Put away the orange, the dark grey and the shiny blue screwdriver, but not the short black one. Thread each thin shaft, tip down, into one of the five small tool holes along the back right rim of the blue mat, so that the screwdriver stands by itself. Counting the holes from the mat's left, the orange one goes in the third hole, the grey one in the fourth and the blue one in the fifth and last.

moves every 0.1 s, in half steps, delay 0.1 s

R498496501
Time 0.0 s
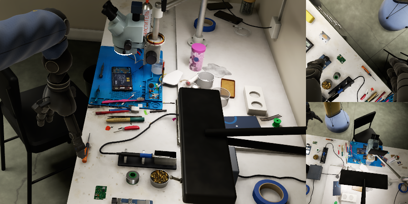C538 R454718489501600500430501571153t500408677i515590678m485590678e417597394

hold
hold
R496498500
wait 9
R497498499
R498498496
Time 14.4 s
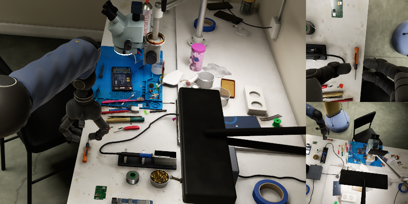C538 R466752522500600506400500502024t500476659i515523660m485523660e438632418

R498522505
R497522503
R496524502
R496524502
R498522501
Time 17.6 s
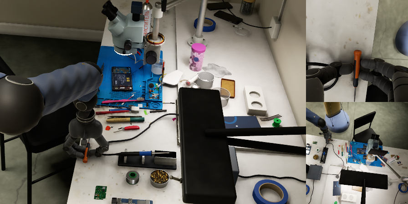C538 R466774526500600506400500501013t500481658i515517659m485516660e442638427

Rt500498501i500500501m500498500
Rt500503499i500498500m500496498
Rt500508496i500494498m500493496
Rt500512494i500491496m500490494
R499498498m500490495
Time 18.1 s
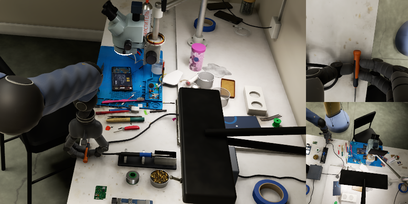C538 R466774526500600506400500501009t500483658i515514659m485513660e442638427

R499494498
R497484499
R497474499
R497466499t500511494m500490495
R497466499
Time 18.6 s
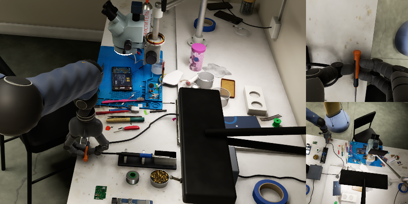C538 R467771525500600506400500501008t500483657i515514659m485513660e441638426

R497470499
R497478499e498492496
R497486499e500492500
hold
hold
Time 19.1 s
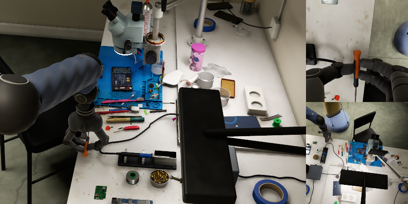C538 R466766525500600506400500501008t500484657i515514659m485513660e440635424

hold
R498492501
R498484501
R498466501500504500500
R500450504502510499500
R504438514504520498500
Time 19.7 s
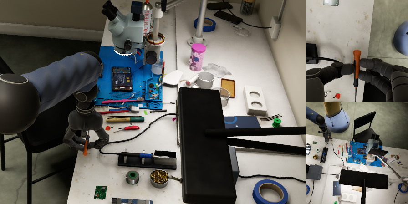C538 R467763525500600506400500502008t500484657i515514659m485513660e440635424

R509432525507532497500
R520430539512546497500
R528432553518558496500e496488495
R534432568526570495500e496492491
R538436575532578494500e495500489
